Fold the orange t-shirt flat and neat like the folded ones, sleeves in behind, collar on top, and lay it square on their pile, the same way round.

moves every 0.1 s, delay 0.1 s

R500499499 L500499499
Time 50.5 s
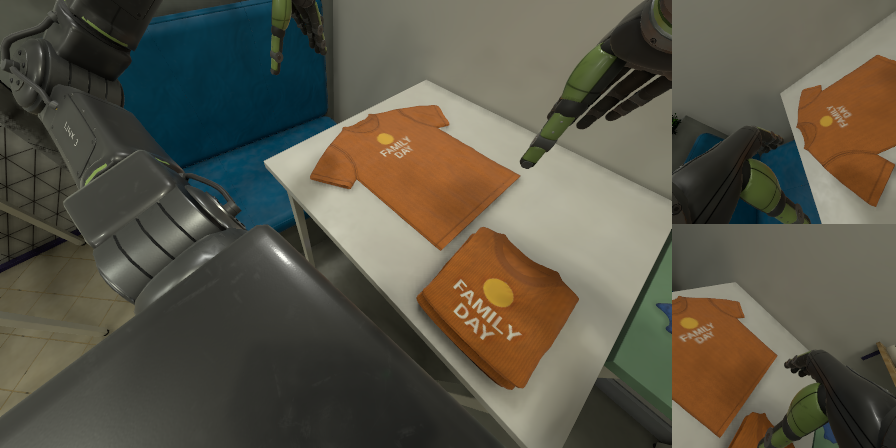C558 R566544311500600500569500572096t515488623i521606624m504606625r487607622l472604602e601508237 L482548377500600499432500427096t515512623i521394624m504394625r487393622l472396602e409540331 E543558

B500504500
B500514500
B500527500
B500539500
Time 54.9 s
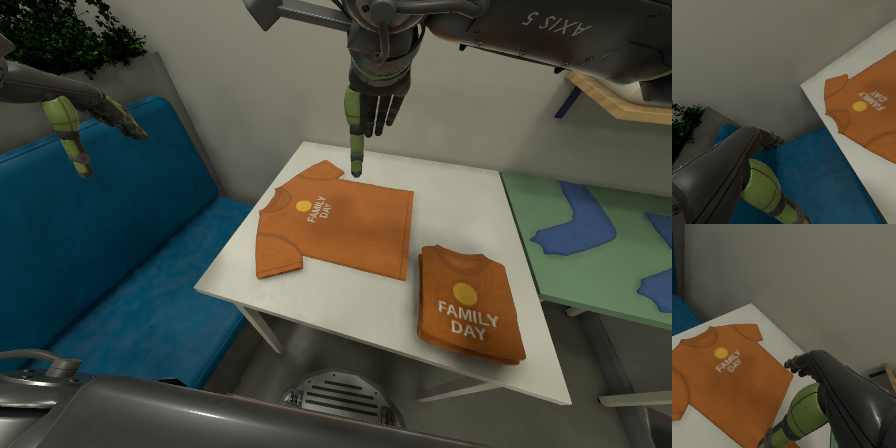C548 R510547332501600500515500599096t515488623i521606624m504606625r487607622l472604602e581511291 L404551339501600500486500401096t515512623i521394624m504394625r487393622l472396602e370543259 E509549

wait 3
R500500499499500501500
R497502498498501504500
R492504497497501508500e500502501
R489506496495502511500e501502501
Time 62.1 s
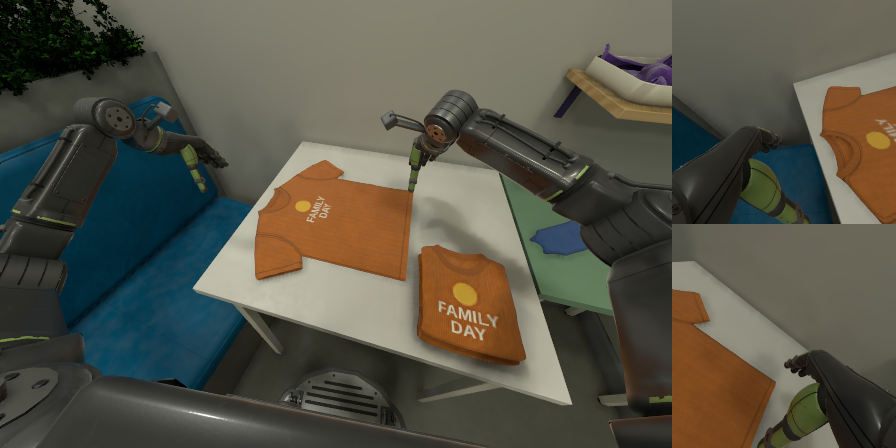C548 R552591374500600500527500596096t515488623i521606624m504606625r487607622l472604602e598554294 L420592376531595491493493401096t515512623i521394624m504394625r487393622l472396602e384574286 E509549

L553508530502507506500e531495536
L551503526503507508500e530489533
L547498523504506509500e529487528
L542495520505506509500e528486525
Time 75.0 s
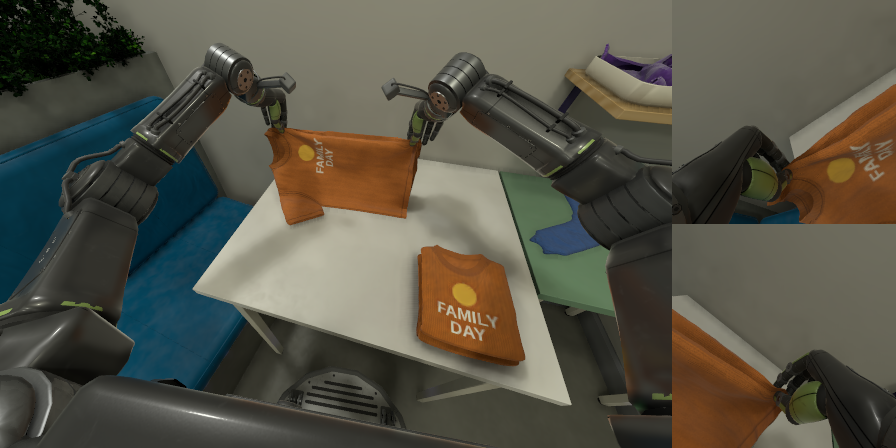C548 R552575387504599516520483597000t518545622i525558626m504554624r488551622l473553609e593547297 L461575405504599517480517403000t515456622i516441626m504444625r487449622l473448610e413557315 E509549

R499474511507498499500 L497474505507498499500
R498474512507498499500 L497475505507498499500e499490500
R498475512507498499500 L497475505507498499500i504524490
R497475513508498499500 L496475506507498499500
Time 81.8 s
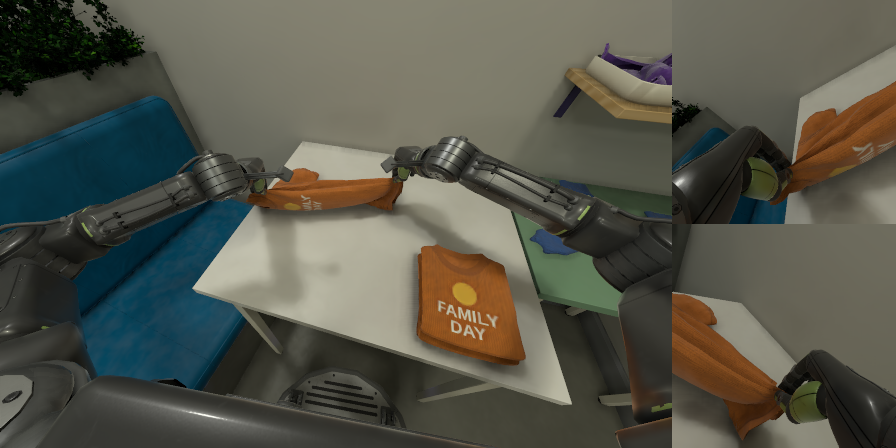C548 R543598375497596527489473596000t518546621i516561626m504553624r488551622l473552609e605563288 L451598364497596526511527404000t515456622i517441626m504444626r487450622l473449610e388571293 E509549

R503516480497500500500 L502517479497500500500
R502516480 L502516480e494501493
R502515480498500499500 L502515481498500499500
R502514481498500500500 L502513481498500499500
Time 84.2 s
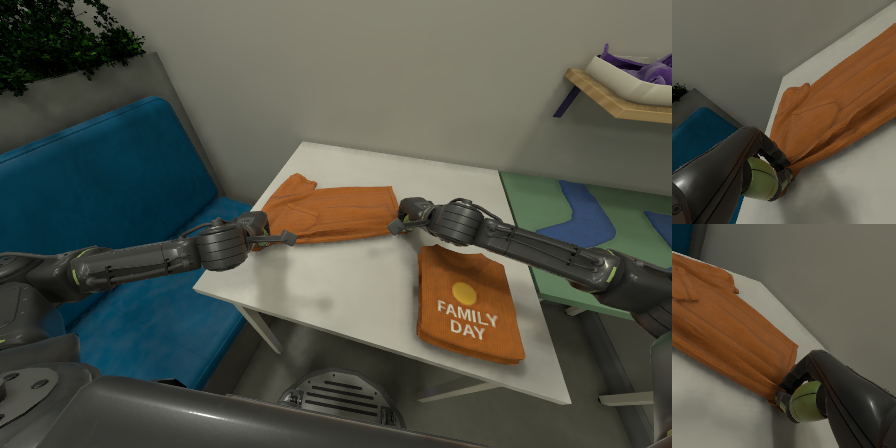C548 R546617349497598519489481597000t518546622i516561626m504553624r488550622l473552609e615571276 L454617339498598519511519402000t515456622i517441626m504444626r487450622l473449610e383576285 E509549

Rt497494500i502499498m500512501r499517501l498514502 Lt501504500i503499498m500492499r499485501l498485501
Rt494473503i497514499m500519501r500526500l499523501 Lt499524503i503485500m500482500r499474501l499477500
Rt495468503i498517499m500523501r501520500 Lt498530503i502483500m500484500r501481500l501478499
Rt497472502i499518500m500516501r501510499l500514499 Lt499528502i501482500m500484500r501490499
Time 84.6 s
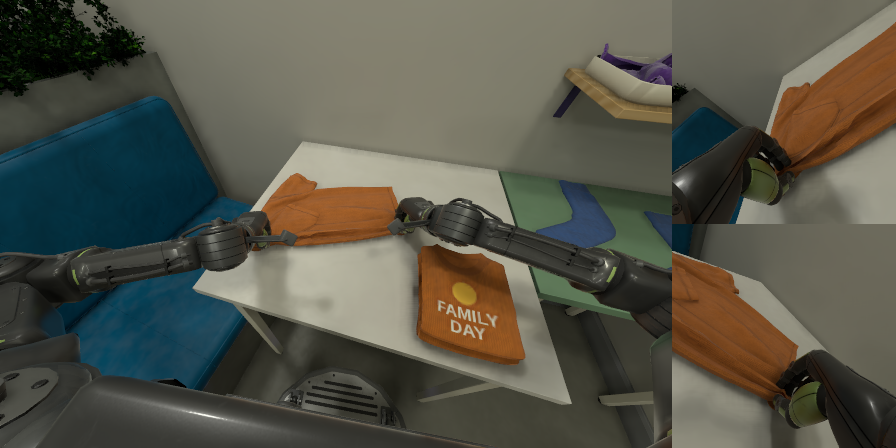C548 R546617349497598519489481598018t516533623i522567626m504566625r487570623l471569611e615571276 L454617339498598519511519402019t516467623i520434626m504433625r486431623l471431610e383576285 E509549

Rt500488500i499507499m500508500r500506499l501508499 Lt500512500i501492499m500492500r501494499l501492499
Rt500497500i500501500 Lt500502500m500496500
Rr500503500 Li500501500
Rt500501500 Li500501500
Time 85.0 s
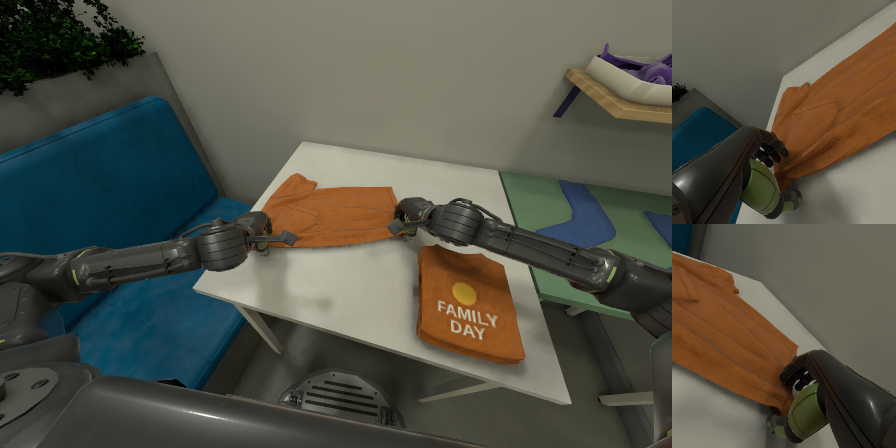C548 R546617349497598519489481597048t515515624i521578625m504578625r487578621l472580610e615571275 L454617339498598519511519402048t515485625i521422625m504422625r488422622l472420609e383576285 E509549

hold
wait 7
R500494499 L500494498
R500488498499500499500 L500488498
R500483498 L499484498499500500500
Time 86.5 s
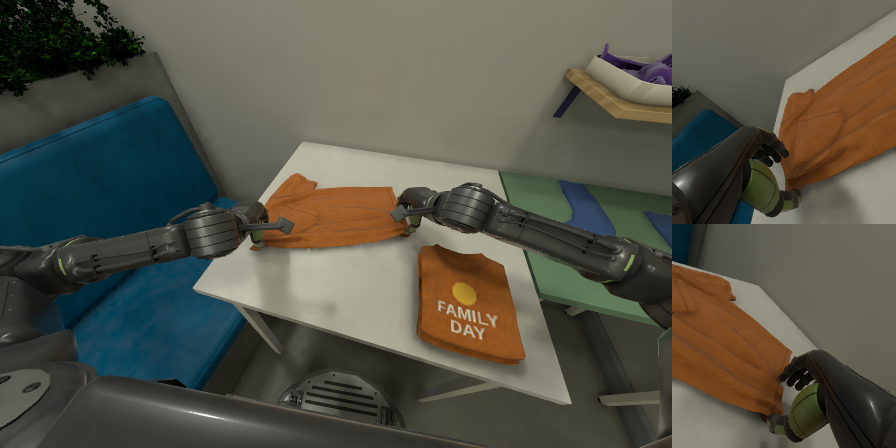C548 R546608349498598517489483598047t515515624i521578626m504578625r488579622l472580610e616567277 L454607338498599517511517402047t515484625i521423625m504422625r488422622l472420609e383573286 E509549

R503478503499500500500 L498479504499500500500e501489505
R504479505498500500500 L498479507499500500500e502488506
R505479507 L497480509499500500500
R506481508 L497482509499500500500
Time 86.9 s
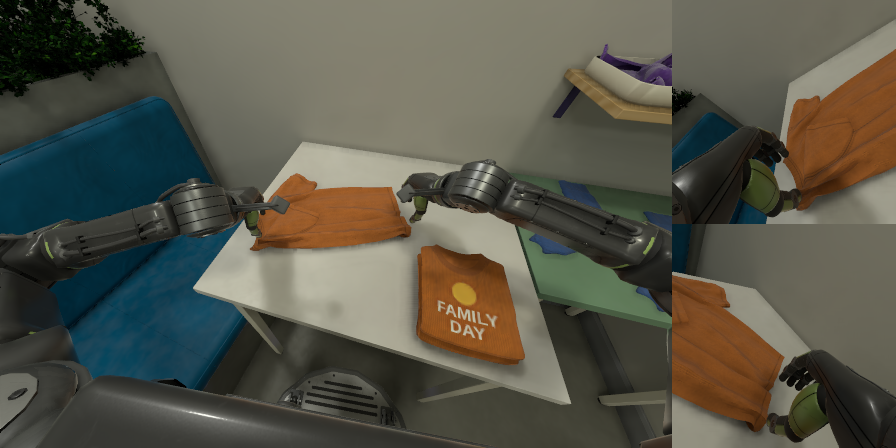C548 R547599351498599515489485598047t515515624i521578626m504578625r488578622l472580610e616562278 L453599341499599516512516402047t515484625i521423625m504422625r488422622l472420609e384569288 E509549

R507483508499500500500 L497483509499500500500
R506486507e500489502 L497485509
R504488507 L498488508
R503493504 L499493504500500500500
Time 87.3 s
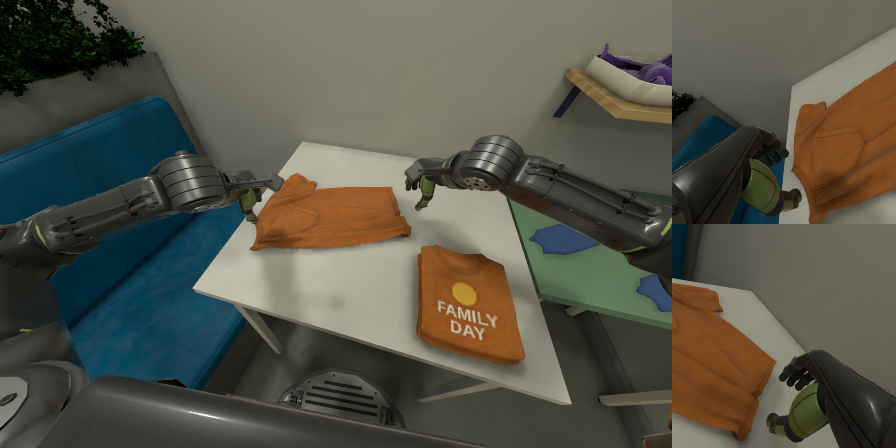C548 R550592355498599514489486598047t515515624i521578626m504578625r488578622l472580610e615558279 L452592345499599514512514402047t515484625i521423625m504422625r488422622l472420609e384566290 E509549

R501497500
hold
hold
R499502499499500500500t500506500i500495500m500495500r500495500l500496500 L503502502499501500500t500494500i500504500m500505500r500505500l500505500
R497505499t500510500m500490500l500490500 L506505506498502500500
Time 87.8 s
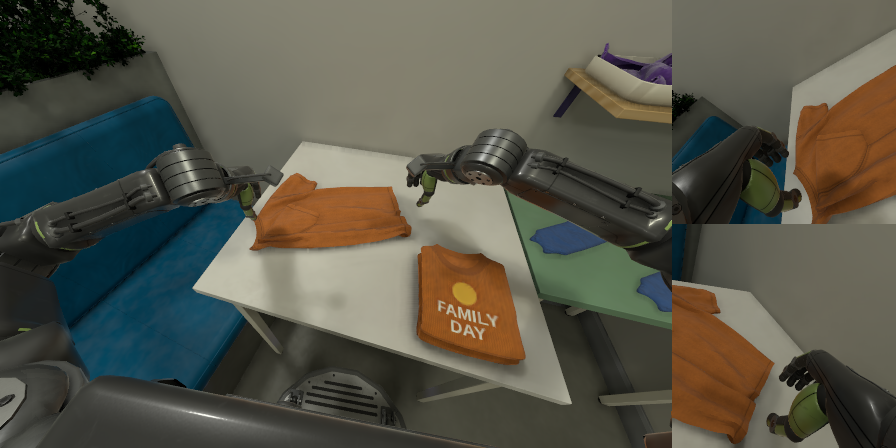C548 R550591356498599514489486598047t515515624i521578626m504578625r488578622l472580610e615557279 L451591346499599514512514402047t515484625i521423625m504422625r488422622l472420609e384566290 E509549

R495507499498500499500t500505500i500494500m500495500r500495500 L508507509498503500500i500504500m500505500r500506500l500505500
R494508499498501499500t500504500i500494500m500495500r500495500l501497499 L509508510499503500500t500496500i500504500m500505500r500505500l500505500
R493509499498501500500t500499500i500499500m500501500r500495500l501498499 L510509510498503500500t500500499i500501500m500501500
R493509498498500500500t501509498i500496499m500497499r500496500 L510510511498504500500t500491498i500504499m500502499
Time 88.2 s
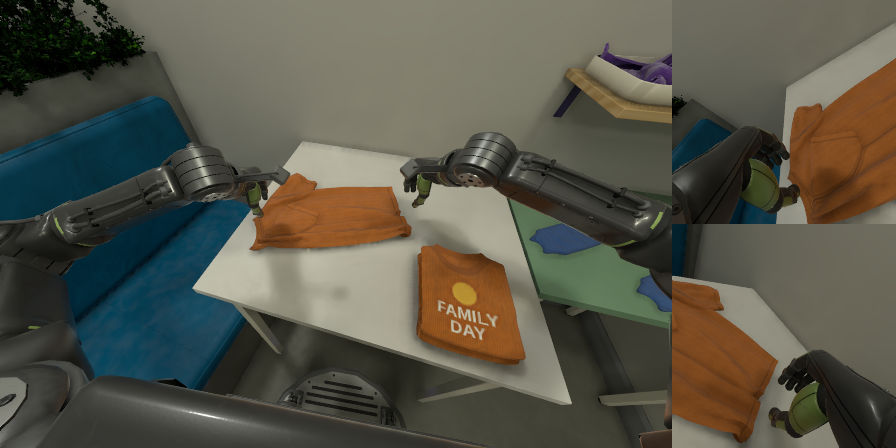C548 R548594355499599511489489599033t515523624i521571626m504571625r488573622l472571609e613558281 L455594350499599511508511401035t515478625i521427625m504428625r488428622l472426609e387568293 E509549

R493509498497500500500t500503500i500498500m500498500 L511511512498504500500t500498500i500502500m500501500
R492510499497501500500t501508499i500494499 L512511513497504500500t500491499i500504500m500503500
R492510499497501500500t500497501i500501500m500501501 L512511513497504500500t501485496i500508499m500505499
R492510498497501500500t500498500i500501500m500500501 L512511513498504500500t500503500i500500501m500501500
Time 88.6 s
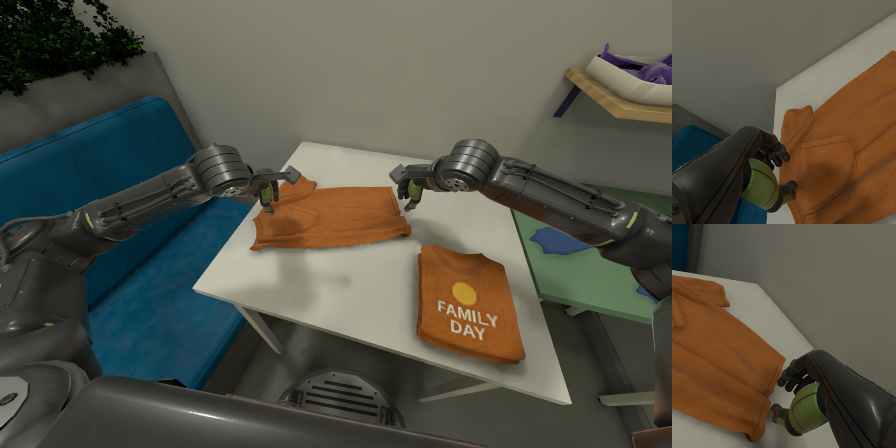C548 R545599355499600507490493599025t515528624i521567625m504568625r488569622l473570609e611559284 L459600355499600507502507400028t515473624i521431625m504430625r488430622l472428609e391571297 E509549

R492510498498501500500t499497501 L512511512498504500500
R493510499498500500500m500499500 L511510512498504500500m500498501
R493509499498500500500 L510509511498504500500
R494507499498501500500 L509508510498503500500m500499500
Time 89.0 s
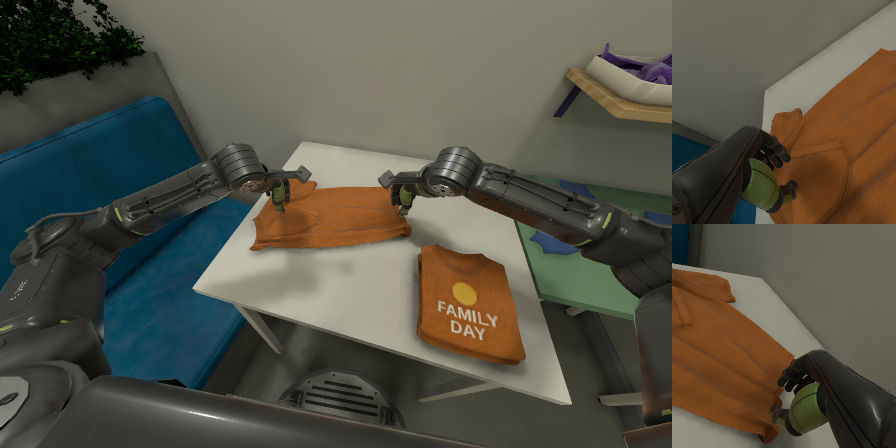C548 R541604354499600503491497600027t515526624i521568625m504568626r488569622l473570609e608562286 L464605361500600503495503400028t515475624i521431626m504432625r488430622l472428609e396573300 E509549

R495506499498501499500 L508507508499503500500
R496505498 L507505506499502500500e506499505
R498502498 L504503503499501500500
R499500499 L502499501
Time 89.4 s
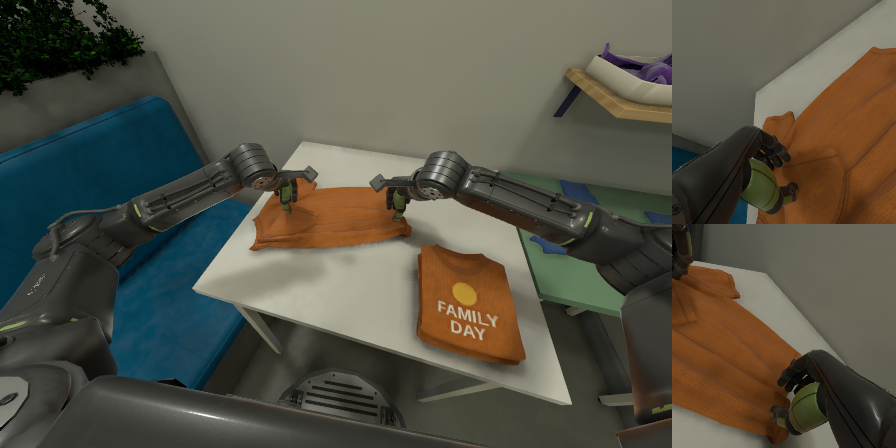C548 R539607354500600500492500600027t515526625i521568625m504568626r488569622l473570609e606563287 L468609365500600500491500400030t515476624i521431626m504431625r488430622l472428609e400574303 E509549

hold
hold
R500502499 L500501499
R500505500 L500504499
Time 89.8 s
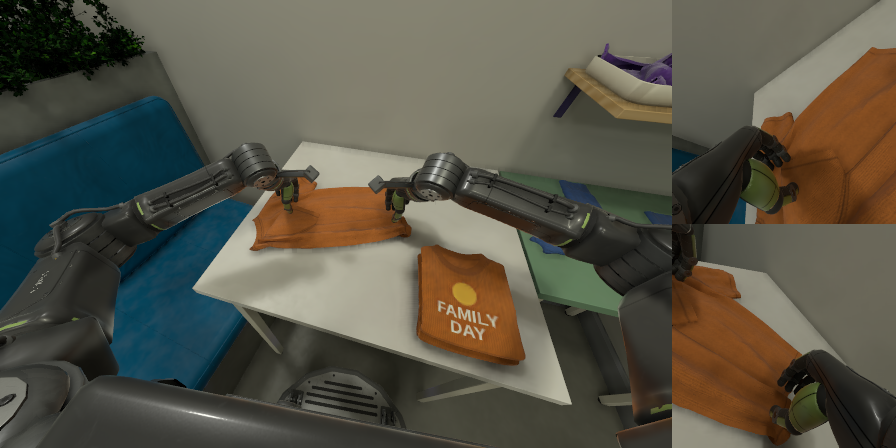C548 R539608354500600500492500600027t515526625i521568625m504568626r488569622l473570609e605563288 L468609365500600500491500400030t515476624i521431626m504431625r488430622l472428609e400574303 E509549

R501507500 L500506499
R501508500 L500507499
R501509500 L501507498
R500510500 L501507498
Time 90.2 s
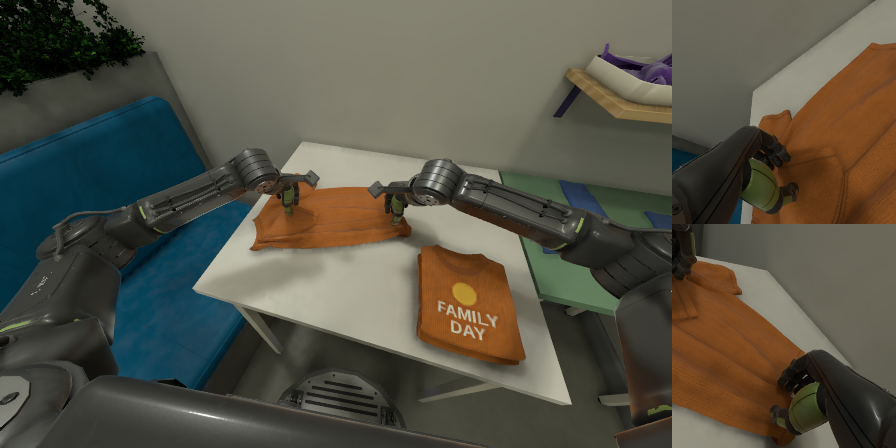C548 R539611355500600500492500600027t515526625i521568625m504568626r488569622l473570609e605565287 L468612365500600500491500400030t515476624i521431626m504431625r488430622l472428609e400575303 E509549

R500509500 L501507499
R500508501 L500507499
R500507500 L500506499
R500506500 L500504499
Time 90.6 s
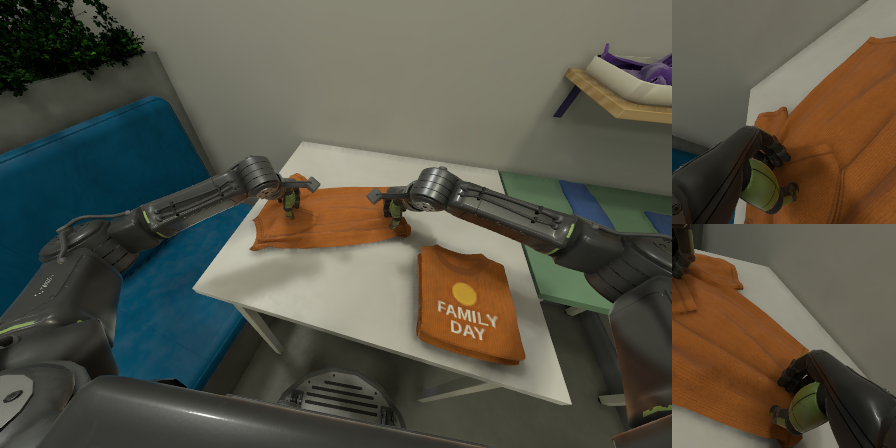C548 R539616355500600500492500600027t515526625i521568625m504568626r488569622l473570609e605567287 L468616365500600500491500400030t515476624i521431626m504431625r488430622l472428609e400577302 E509549

R501503500 L501502499
hold
R501499499
hold
Rt500506500i500496500m500495500r500495500l500496500 Lt500496500i500507499m500504500r500506500l500505500
Lm500505500
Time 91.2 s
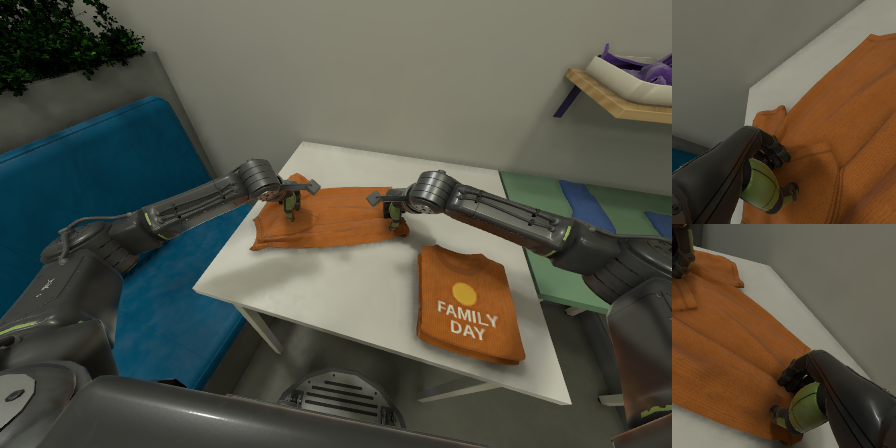C548 R539617355500600500492500600027t515526625i521568625m504568626r488569622l473570609e605568287 L468617365500600500491500400030t515476624i521431626m504431625r488430622l472428609e400577302 E509549

Rt500506500i500496500m500494500r500495500l500496500 Lr500506500l500505500
Rt500505500i500495500m500494500r500495500l500496500 Lt500497500i500504500m500505500r500506500l500505500
Rt500505500m500494500r500495500l500496500 Lt500497500i500504500m500505500r500506500l500505500
Rt500505500i500495500m500494500r500495500l500496500 Lm500505500r500506500l501505500
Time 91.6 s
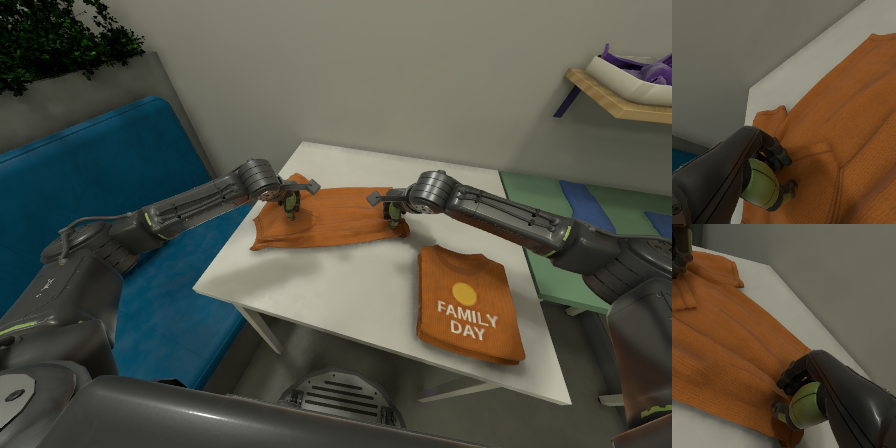C548 R539617355500600500492500600015t515532625i521563625m504562626r488563622l473566609e605568287 L468617365500600500491500400020t515472624i521438625m504436625r488438622l472434609e400577302 E509549

Rt500506500i500495500m500494500r500495500l500496500 Lt500497500i500504500m500505500r500506499l501506500
Rt500506499i500495500m500494499r500495500l500496500 Lt500497500i500504500m500505500r500506499l500505500
Rt500506499i500495500m500494499r500494500l500496500 Lt500496500i500504500m500505500r500506500l500505500
Rt500507499i500494499m500494499r500494500l500496500 Lt500496500i500505500m500505500l500505500
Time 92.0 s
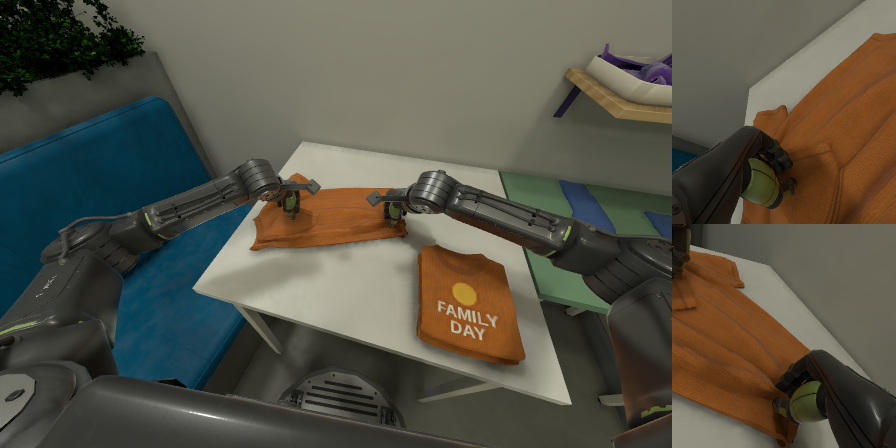C548 R539617355500600500492500600004t515538625i521558626m504555626r488556622l473560609e605568287 L468617365500600500491500400011t515469624i521443625m504442625r488445621l473441609e400577302 E509549

Ri500493499m500494499r500494500l500496500 Lt500496500i500504500m500505500r500505500l500505500
Rt500502499i500493499m500493499r500494500l500496500 Lt499496500i500505500m500505500r500505500l500505500
Ri500493499m500497499l500496500 Lt499496501i500505500m500505500l500505500
Ri500492498l500496500 Lt500496500i500505499m500505500
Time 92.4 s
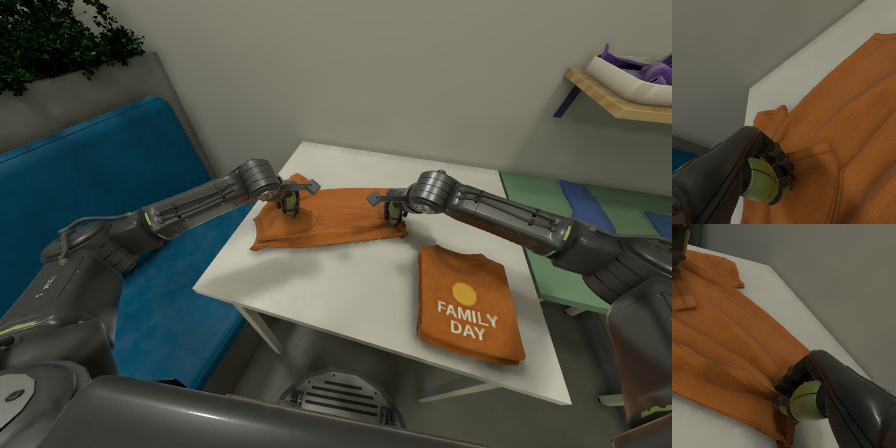C548 R539617355500600500492500600002t515538626i521555626m504553627r488550622l472556609e605568287 L468617365500600500491500400002t516464624i521447625m504448625r488450622l472447609e400577302 E509549

Rt500512497i499495498m501495498l500495500 Lt500495500i500504499
Rt502526491i498489495m501491496 Lt500493500i500503499
Rt504538483i498483492m501488494
Rt505541479i498479490m501486492 Lt501492499
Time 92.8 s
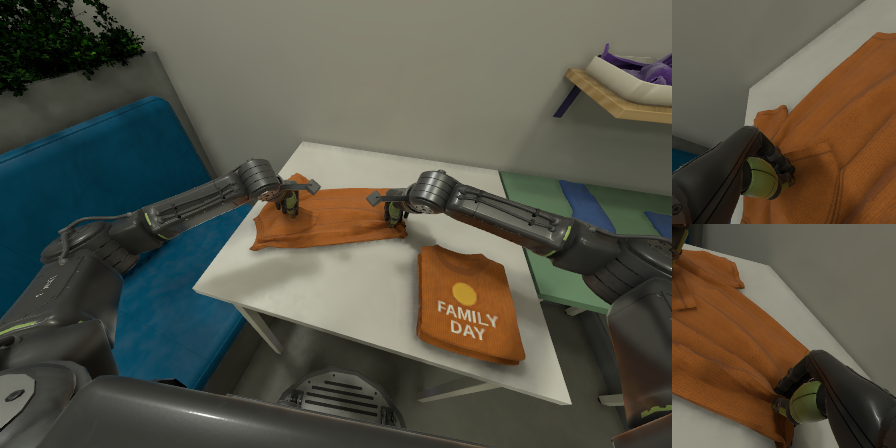C548 R539617355500600500492500600001t515537626i521553626m504552627r488547622l472550609e605568287 L468617365500600500491500400000t514461625i521451625m504453626r488453622l472451609e400577302 E509549

Lt501491497i499505498m500503499
Ri500477489 Lt503478491i498513495m501506497
Lt505466482i497520491m501510494
Lt505463479i497522489m502511493
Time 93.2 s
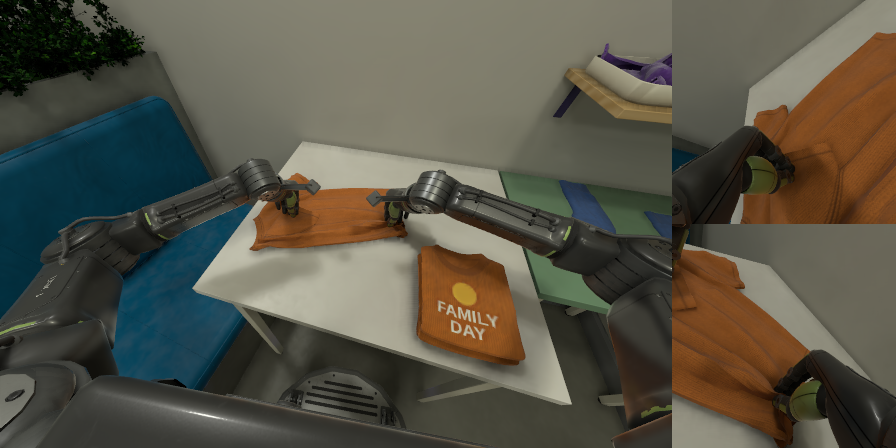C548 R539617355500600500492500600000t517540625i521554626m506551627r488547622l472549609e605568287 L468617365500600500491500400000t514458625i522450625m504453626r488453622l472451609e400577302 E509549

hold
hold
Lt506468481m502510494
hold
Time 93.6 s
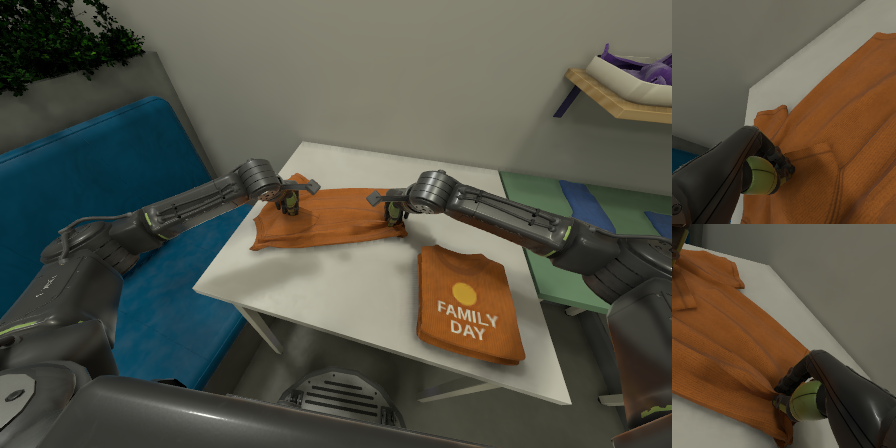C548 R539617355500600500492500600000t517540625i521554626m506551627r488547622l472549609e605568287 L468617365500600500491500400000t513454623i521451625m502454625r488453622l472451609e400577302 E509549

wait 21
Lt507469482
L500498499t505479489i498512494m502503497r500496500l499495501
Lt503503498i500494499m501489500r499486501l498485501
Lt502521502i501483501m501477501r499478500l500478500
Lt502523502i501482500m501479500r500479500l501483499
Lt501521502i500484500m501485500
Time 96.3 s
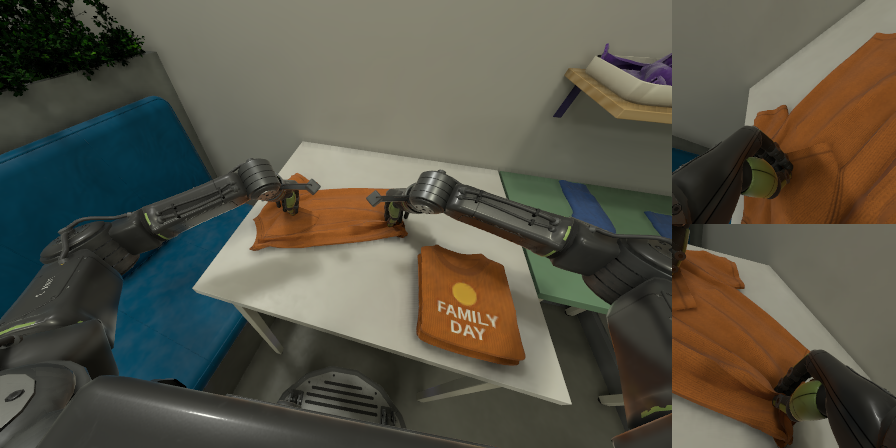C548 R539617355500600500492500600000t517540625i521554626m506551627r488547622l472549609e605568287 L468617365500600500491500400000t514457622i521444625m503444625r487441622l471438610e400577302 E509549

Ll501495499
hold
Lm500499500
Ll500499500
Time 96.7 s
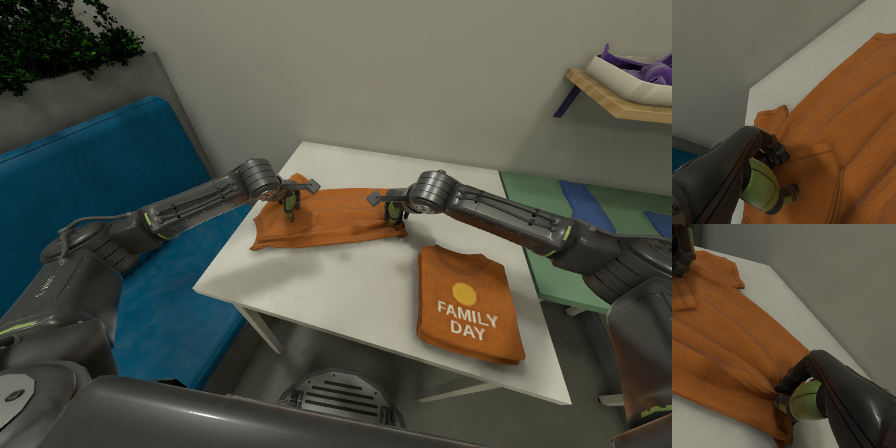C548 R539617355500600500492500600000t517540625i521554626m506551627r488547622l472549609e605568287 L468617365500600500491500400034t515478624i521429625m504429625r487428622l472427609e400577302 E509549

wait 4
L500498499
hold
hold
hold
L500498498
hold
hold
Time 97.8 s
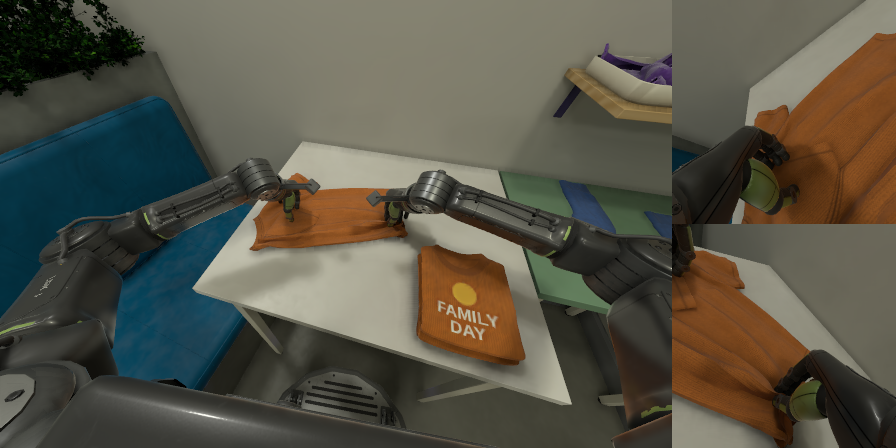C548 R539617355500600500492500600000t517540625i521554626m506551627r488547622l472549609e605568287 L468617365500600500491500400035t515478624i521428625m504428625r487428622l472426609e400577302 E509549

hold
L501500499
L501502499
L500503499
L500502500
hold
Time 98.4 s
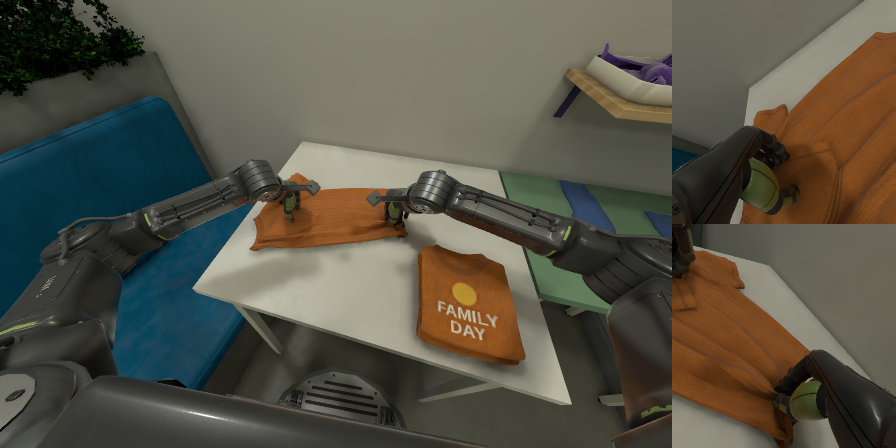C548 R539617355500600500492500600000t517540625i521554626m506551627r488547622l472549609e605568287 L468618365500600500491500400035t515478624i521428625m504428625r487428622l472426609e400578301 E509549

hold
hold
Lt500495500i500504500m500505500r500506500l500505500
hold
Lt500495500i500504500m500505500r500506500l500505500
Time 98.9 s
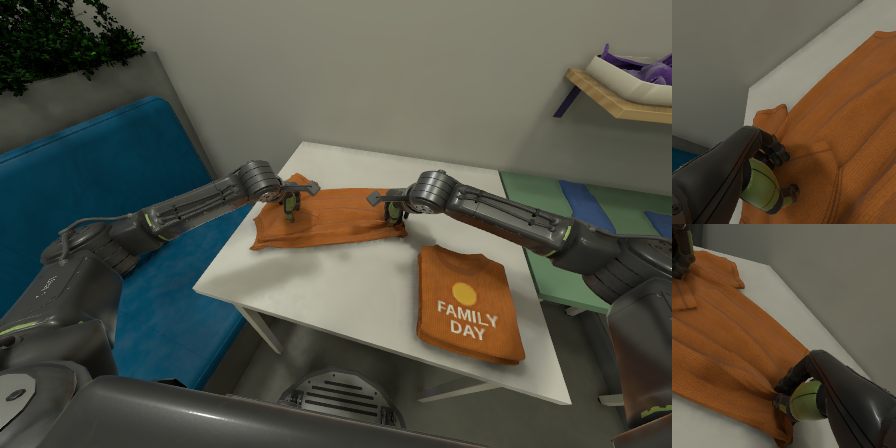C548 R539617355500600500492500600000t517540625i521554626m506551627r488547622l472549609e605568287 L468618365500600500491500400031t515476624i521430625m504431625r487431622l472428609e400578302 E509549

Lt500496500i500504500m500505500r500506500l500505500
Lt500496500i500504500m500505500r500506500l500505500
Lt500496500i500504500m500505500r500506500l500505500
Lt500495500i500504500m500505500r500506499l500505500
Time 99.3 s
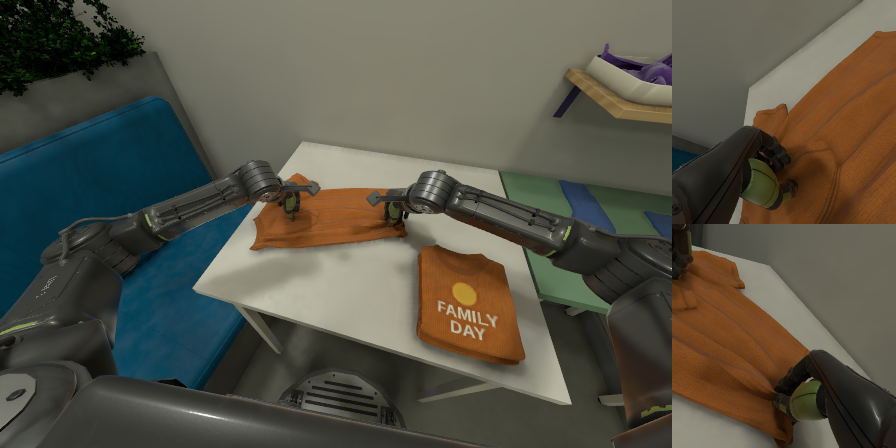C548 R539617355500600500492500600000t517540625i521554626m506551627r488547622l472549609e605568287 L468618365500600500491500400021t515472624i521435625m504437625r487438622l472435609e400578301 E509549

Lt500495500i500504500m500505500r500506499l500505500
Lt500495500i500505500m500505500r500506500l501505500
Lt500495500i500505500m500505500r500505500l501505500
Lt500495500i500505500m500505500r500505500l500505500
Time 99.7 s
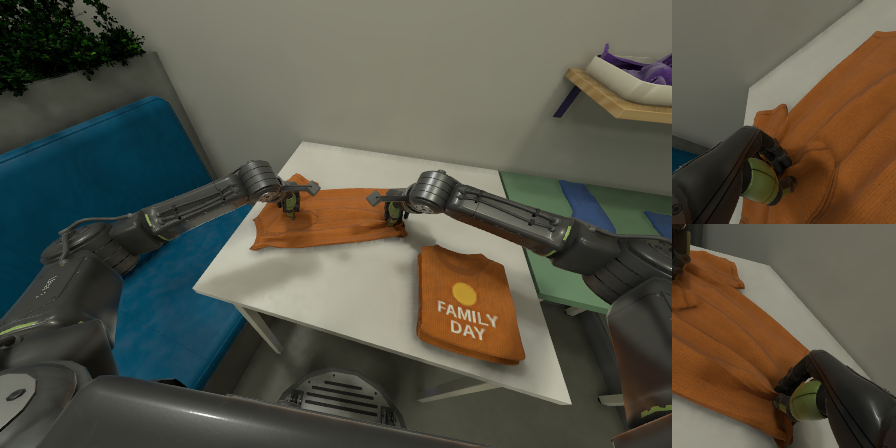C548 R539617355500600500492500600000t517540625i521554626m506551627r488547622l472549609e605568287 L468618365500600500491500400010t515466625i521440625m504442626r487446622l472441609e400578301 E509549

Lt500495500i500505500m500505500r500505500l500505500
Lt500494500i500505500m500506500r500505500l500505500
Lt500494500i500506500m500506500r500504500l500505500
Lt500493500i500506500m500506500l500505500
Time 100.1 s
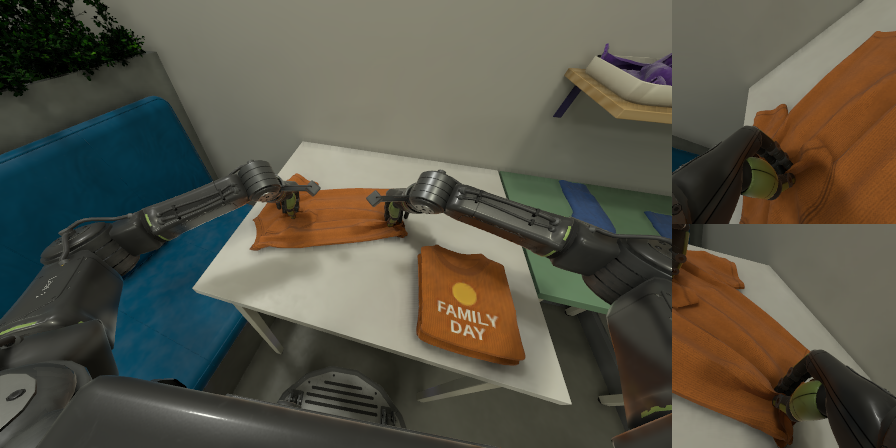C548 R539617355500600500492500600000t517540625i521554626m506551627r488547622l472549609e605568287 L468618365500600500491500400000t515462625i521445626m504448626r487452622l472447609e400578301 E509549

Lt500492499i500507499m500505499
Lt501489497m500505498
Lt502474490i499514495m501509495
Lt504462482i498521491m501513493
Lt505459478i498523489m501514492
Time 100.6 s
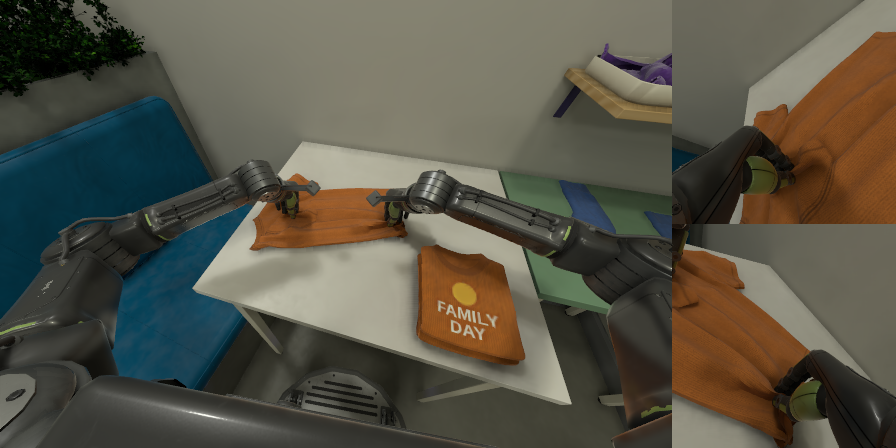C548 R539617355500600500492500600000t517540625i521554626m506551627r488547622l472549609e605568287 L468618365500600500491500400000t515461626i521447626m504450627r487453622l472451609e400578302 E509549

hold
hold
R500497498 L500496498m498514492
R500495498 L500492496
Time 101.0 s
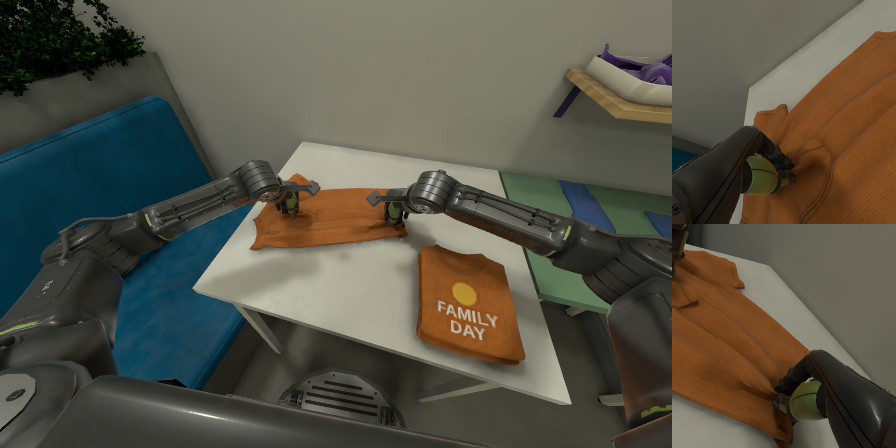C548 R539617355500600500492500600000t517540625i521554626m506551627r488547622l472549609e605568287 L468618365500600500491500400000t515460626i521447626m507449627r487453622l472451609e400578302 E509549

R500493497 L501489496501499500500
R500492496e502493500 L501487495
R501491496 L501486495500499500500
R501491497 L500486495
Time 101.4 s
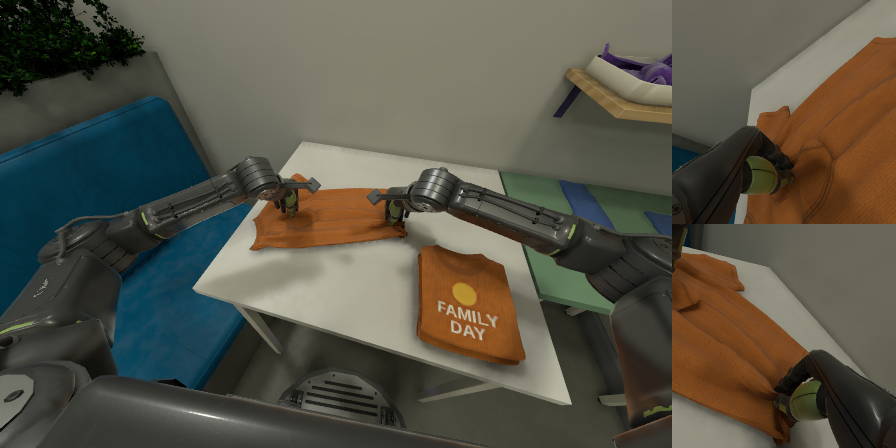C548 R539615354500600500492500600000t517540625i521554626m506551627r488547622l472549609e605566287 L468615364500600500492500400000t514459625i521447626m503450627r487453622l472451609e399577302 E509549

R501491497 L501487495500499500500
R501491497 L500487496
R500493497 L501488496500499500500
R500494497 L501490496
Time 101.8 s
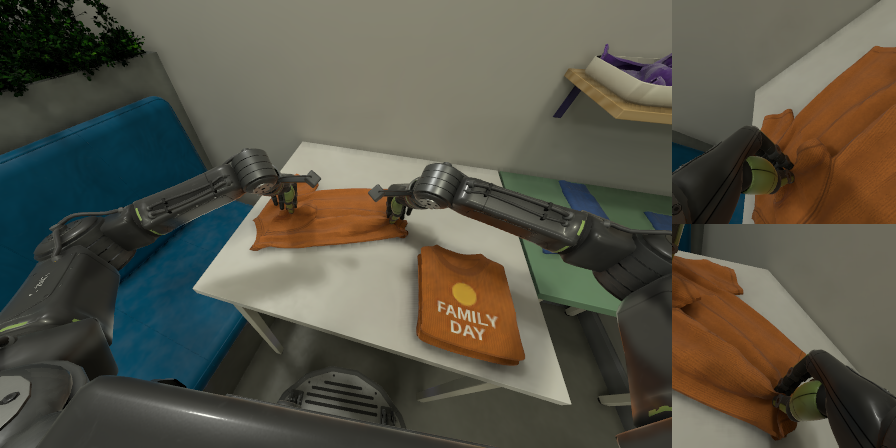C548 R539612353500600500492500600000t517540625i521554626m506551627r488547622l472549609e606565287 L469609362500600500493500400000t514459625i521447627m503450627r487453622l472451609e399575302 E509549

L500494497
hold
hold
hold
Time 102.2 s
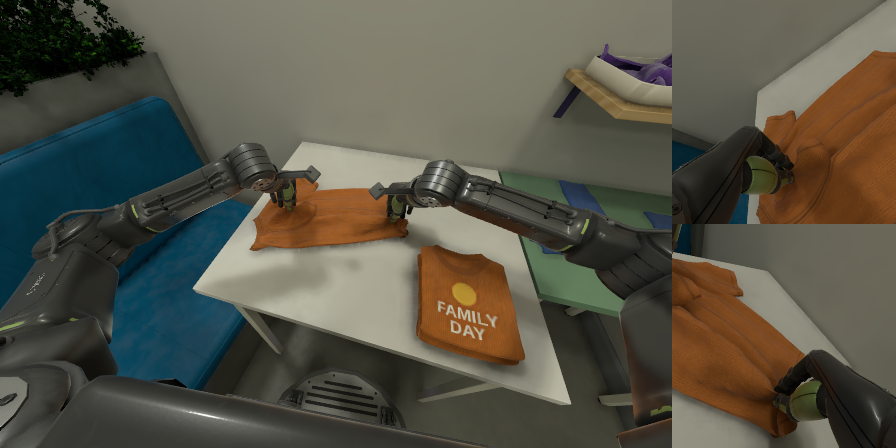C548 R539610353500600500492500600000t517540625i521554626m506551627r488547622l472549609e606564287 L469606361500600500494500400000t514459625i521447627m503450627r487453622l472451609e399574303 E509549

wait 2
R500496498499500500500 L500494497499499500500
R501494496 L500489495
R501493496499500500500 L500486494499499500500
R501493495498500500500 L500485493498498500500
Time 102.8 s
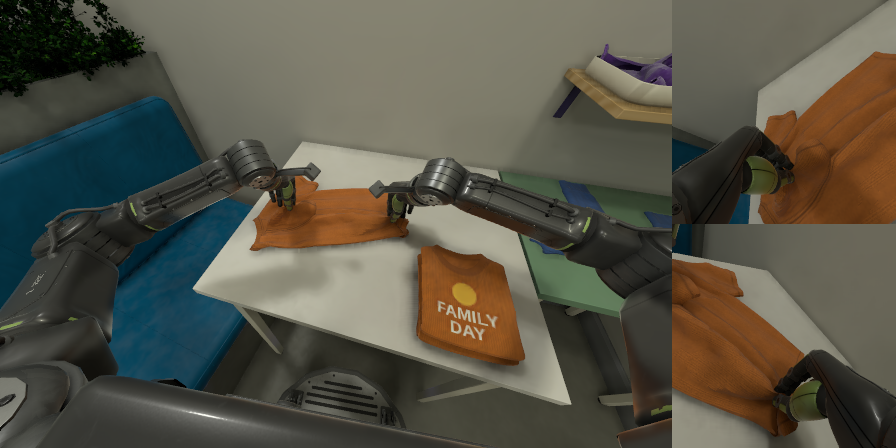C548 R539609352500600499492501600000t517540625i521554626m506551627r488547622l472549609e606564287 L469604360500600499495499400000t514459625i521447626m503450627r487453622l472451609e399573303 E509549

R501492494497500500500 L500484491498498501500
R501492493497500500500 L500484490498499501500
R501492493497499500500 L500483488497499500500
R501492492497499500500 L501483486496499500500
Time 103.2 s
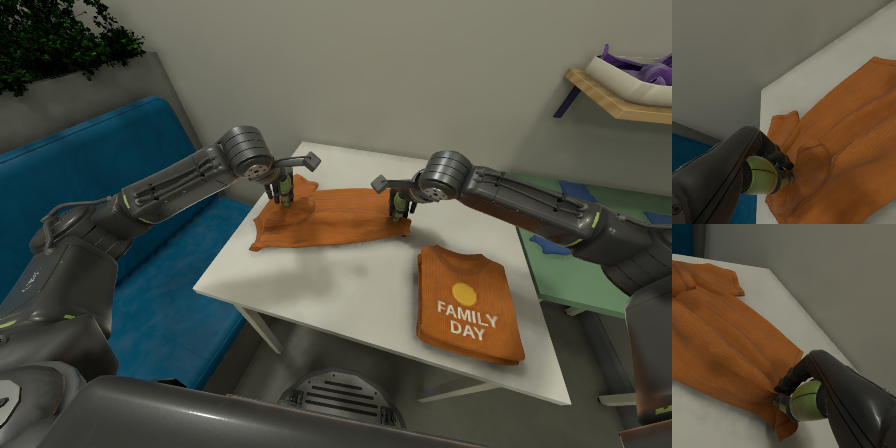C548 R539606350500600496492504600000t517540625i521554626m506551627r488547622l472549609e607562287 L468598357499600496497496400000t514459625i521447626m503450627r487453622l472451609e400571304 E509549

R501492492497500500500 L501484485497498500500
R501492491497500500500 L500485484497498500500e501490503
R501492490497500499500 L500484482496499500500e498489502
R501493490496500499500 L500484479496499500500e499486502
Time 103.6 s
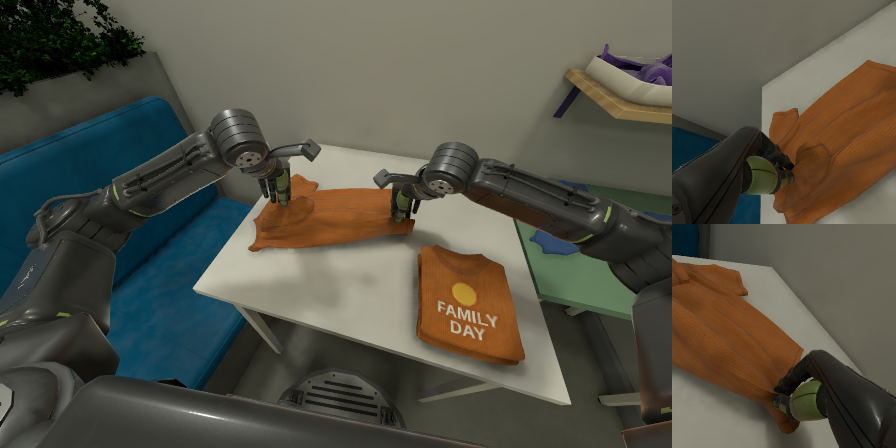C548 R540603347500600491492509599000t517540625i521554626m506551627r488547622l472549609e607560287 L469591350500600491500491400000t514459625i521447626m503450627r487453622l472451609e400567306 E509549

R501493489495500500500 L501485476496499501500e498480502
R501493489495500500500 L501487475495499501500e494475500
R501494488495500499500 L501489474495499500500e495478499
R501496488495500499500 L501492474495499500500e497483499
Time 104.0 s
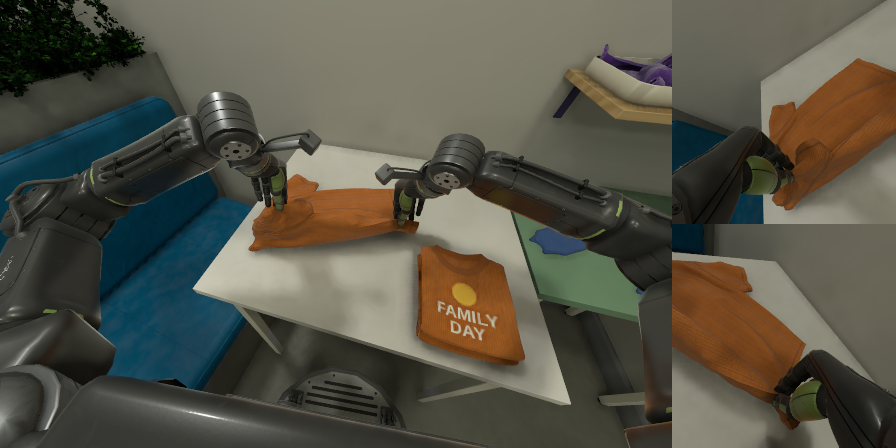C548 R540601342501599484492516598000t517540625i521554626m506551627r488547622l472549609e608558287 L469585340500599485501485401000t514459625i521447626m503450627r487453622l472451609e399559306 E509549

R501498488495500500500 L501496475494499500500e496484498
R502499488495500500500 L501499476494498500500e496485498
R502502488495500499500e501501499 L502503477494498500500e497489498
R501503488495500499500e501501499 L502507478494499500500e498492497
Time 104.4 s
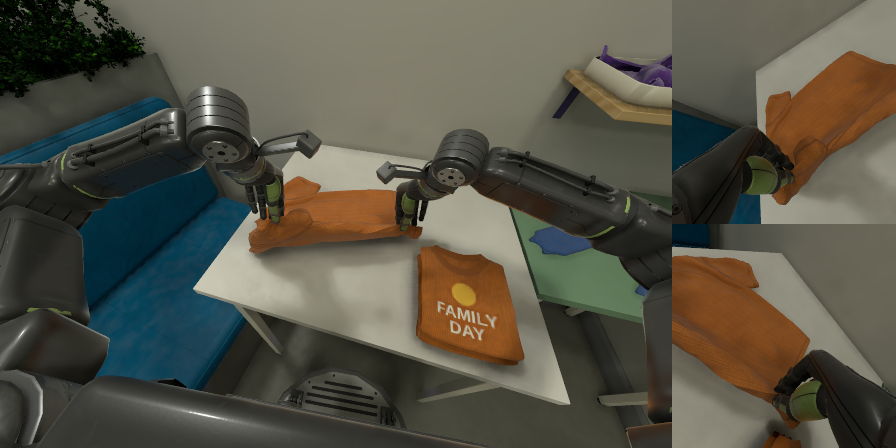C548 R540600337502597478492522597000t517539625i521554626m506551627r488547622l472549609e608557286 L469583331501598478503478402000t514459625i521447626m503450627r487453622l472451609e397552305 E509549

R501503488495500500500e501499499 L502508479495499500500e498497498
R502505488495500500500 L502510479495499500500i498524489e500502500
R501505489495500500500 L502511481495499500500
R500505490495500499500 L501512483495500499500
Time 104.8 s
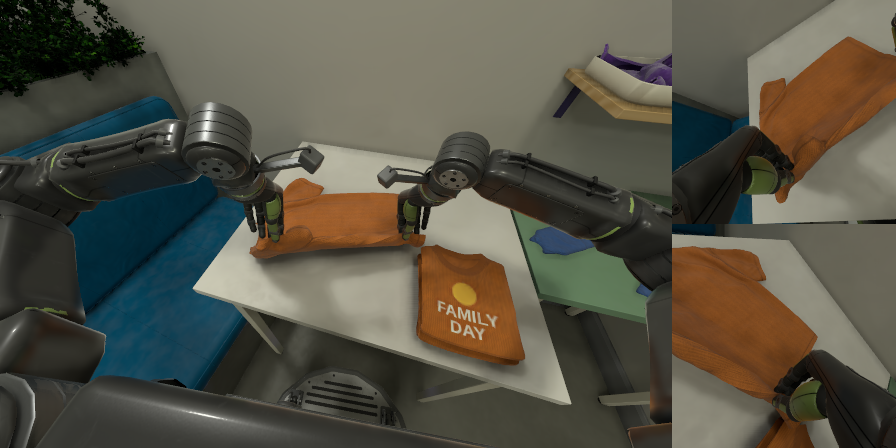C548 R541602331502595469492531595000t517539625i521554626m506551627r488547622l472549609e609557286 L470587320501595469505469405000t514459625i521447626m503450627r487453622l472451609e396550305 E509549

R500506491495500499500 L501512485495500499500
R501505492496500500500 L501510487496499500500
L501505492
R501500498
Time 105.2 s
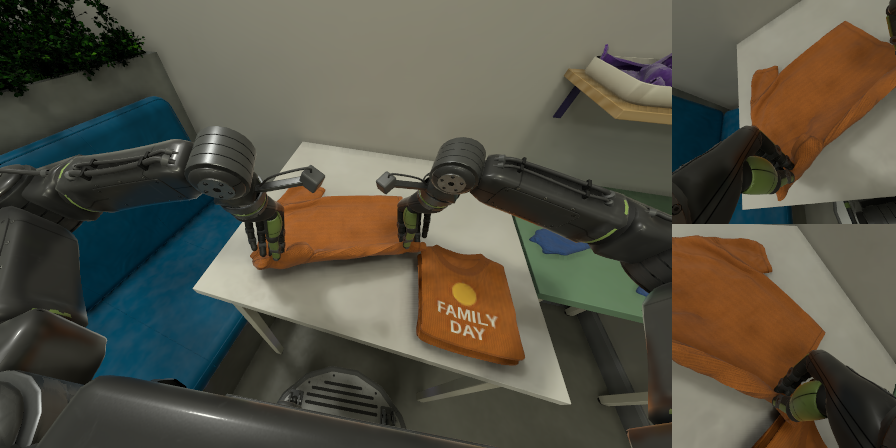C548 R541604328503593463493537593000t517539625i521554626m506551627r488547622l472549609e609558286 L471592314503593463506463407000t514459625i521447626m503450627r487453622l472451609e396553304 E509549

L500499499
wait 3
R500499499
hold
R499499499 L499499499
R497500499 L497500499
R495500499 L494501498499500500500
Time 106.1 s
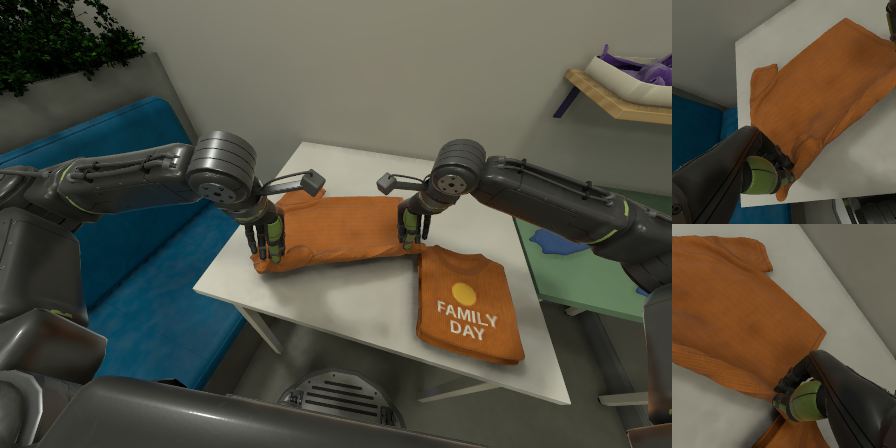C548 R541605327503593462493538592000t517539625i521554626m506551627r488547622l472549609e609558286 L471593313502593463506463407000t514459625i521447626m503450627r487453622l472451609e396553304 E509549

R493500499 L493501498
R493501499 L492501499
R492501499 L492501499499500500500
R491501499 L492501498
